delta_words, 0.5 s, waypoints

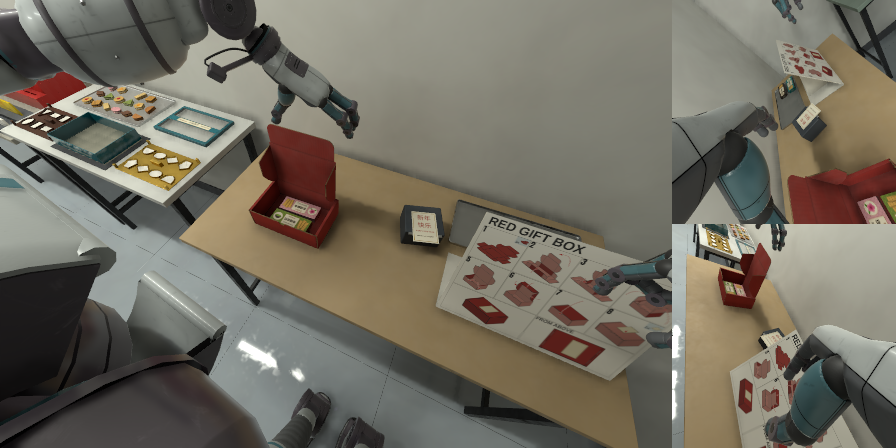R 448 385 110, -1 100 0, -40 0 92, 39, tips 21 17 153, 22 99 155, 8 54 93. L -53 349 523, 5 96 26, -97 -1 24, 119, tips 21 31 141, 30 -147 142, 6 -148 143. Base. Camera 720, 0 82 58, 100 0 0

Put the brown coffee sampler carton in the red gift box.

R right 0 tipaway 0 open 1t500500500i500500500m500500500 L right 0 tipaway 0t500500500m500500500 B501499356
